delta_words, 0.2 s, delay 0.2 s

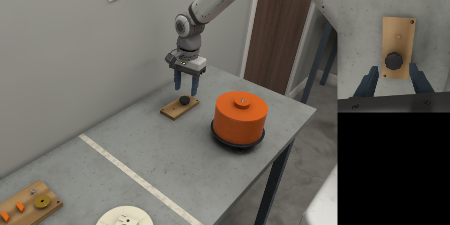R 64 558 871, -1 100 0, -83 0 56, 52. Base. Camera 632, 1 60 80, 100 -1 0

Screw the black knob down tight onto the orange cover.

R right 1 down 4 tipaway 0
